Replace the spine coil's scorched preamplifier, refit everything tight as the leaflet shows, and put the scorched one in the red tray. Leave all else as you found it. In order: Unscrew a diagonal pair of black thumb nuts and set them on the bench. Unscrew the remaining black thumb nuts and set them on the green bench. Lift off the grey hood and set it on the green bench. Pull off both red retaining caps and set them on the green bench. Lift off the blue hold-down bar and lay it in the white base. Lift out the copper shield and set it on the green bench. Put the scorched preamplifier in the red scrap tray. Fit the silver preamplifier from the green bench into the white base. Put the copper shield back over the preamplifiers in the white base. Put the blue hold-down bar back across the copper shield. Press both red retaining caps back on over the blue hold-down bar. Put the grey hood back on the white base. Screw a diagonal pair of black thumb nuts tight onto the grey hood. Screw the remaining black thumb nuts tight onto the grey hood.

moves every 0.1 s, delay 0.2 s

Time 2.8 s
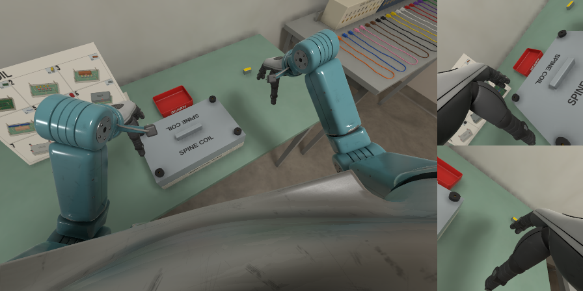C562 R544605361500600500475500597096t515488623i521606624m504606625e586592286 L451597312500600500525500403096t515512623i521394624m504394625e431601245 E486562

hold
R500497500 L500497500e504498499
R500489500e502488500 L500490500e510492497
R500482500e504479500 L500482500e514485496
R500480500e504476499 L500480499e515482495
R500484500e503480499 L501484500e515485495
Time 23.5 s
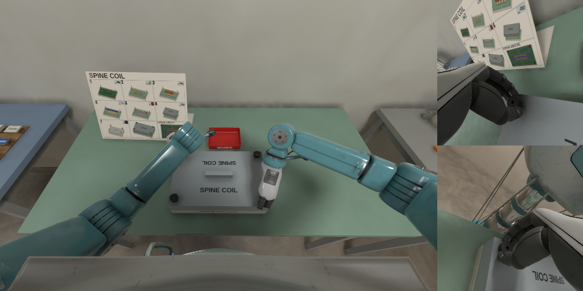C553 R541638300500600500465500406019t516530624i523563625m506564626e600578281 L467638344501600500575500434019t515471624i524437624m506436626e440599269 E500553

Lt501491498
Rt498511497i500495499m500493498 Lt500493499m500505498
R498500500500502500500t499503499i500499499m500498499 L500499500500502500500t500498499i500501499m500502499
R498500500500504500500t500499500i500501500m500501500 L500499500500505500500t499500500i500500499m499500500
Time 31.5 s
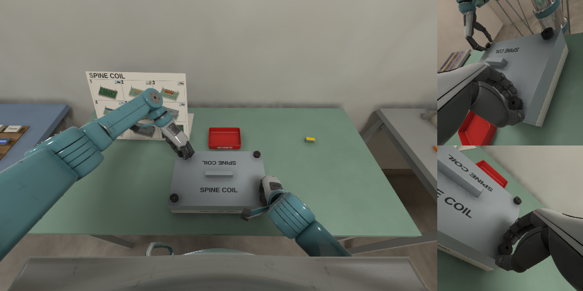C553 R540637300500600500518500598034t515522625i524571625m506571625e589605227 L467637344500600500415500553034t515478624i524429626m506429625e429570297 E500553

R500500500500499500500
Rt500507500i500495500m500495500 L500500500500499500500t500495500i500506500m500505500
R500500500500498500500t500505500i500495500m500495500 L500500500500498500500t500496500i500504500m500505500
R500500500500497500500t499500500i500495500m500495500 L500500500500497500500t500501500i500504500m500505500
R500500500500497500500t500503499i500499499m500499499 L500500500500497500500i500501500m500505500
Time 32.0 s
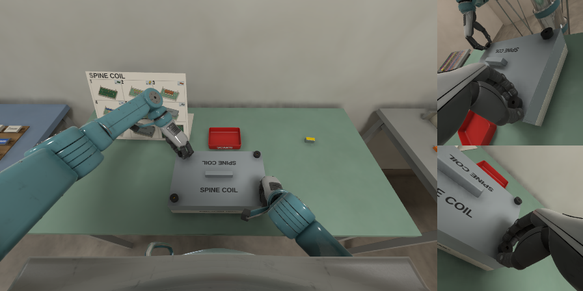C553 R540637300500600500517500599024t516528625i524566625m506567625e589605227 L467637345499600500415500552024t515474624i524435625m506433625e428570297 E500553

R500500499500495500500t500509497i499497498m500497498 L500500500500495500500t500497499i500502499m500501499
R500500499500492500500t501516495i499494498m500495497 L499500500500492500500t501489498i499504499m500502499
R500500500500482500500t501516495i499492498m500493497e526489509 L499501500501482500500t501484496i499506498m500504497
R500500501500464500500m500492497 L500501500501464500500i499506498m500506497
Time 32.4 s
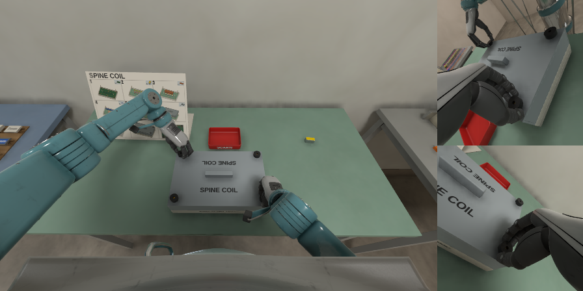C553 R540637300500600500512500599022t516529625i524565625m506565625e591604227 L467637344499600500412500548023t515475624i524437625m506437626e426571296 E500553

R500500500500450500500 L500500500500450500500t502486496i499507498m500507497e452513468
R500499500500446500500 L500500500500446499500t502485496i499508498
R500500500499447500500 L500501500501447499500m499508498
R500500500499450501500 L500500500501450499500e478512473
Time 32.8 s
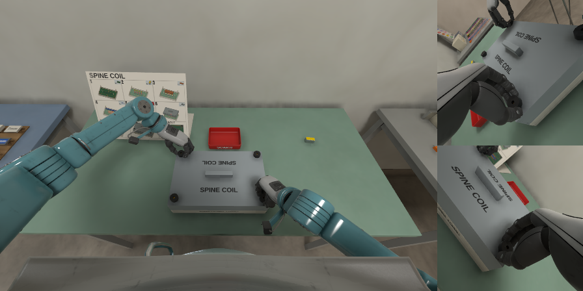C553 R540638300501600500466500594019t516530624i524564625m506565625e607595234 L467637345498600500400498503019t515471624i524437625m506436625e412575287 E500553

R500499500499452501500 L500500500500452499500i498507498
R500499500499453501500 L500501500500452499500
R500500500499452500500 L500500500501451500500
R499500500499449500500 L500500500501449500500
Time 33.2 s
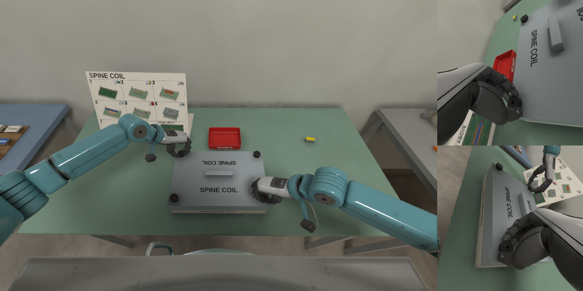C553 R541637299501600500412501547019t516530624i524564625m506565625e621580249 L467637344499600500423499436019t514471624i524438625m506436625e402580276 E500553

R499500500499446500500 L500500501500446500500
R499499500499444501500 L500500501500443500500
R499499499499443500500 L499500500500442501500
R499500499500443500500 L499500500500443501500
